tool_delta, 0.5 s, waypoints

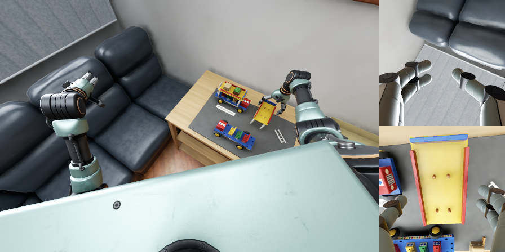R 509 661 474, -1 100 0, 82 1 -57, 107, tips 0 -63 146, 12 62 147, -12 61 146. L -417 380 399, -35 43 83, -73 44 -53, 31, tips 0 24 145, 12 -24 147, -12 -23 146. Base. Camera 1563, 0 89 46, 100 0 0

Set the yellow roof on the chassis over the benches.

R499501536499500500498t500503500i500498500m500498500 L500500500500500500499t500500500i500500501m500500500 B500500500
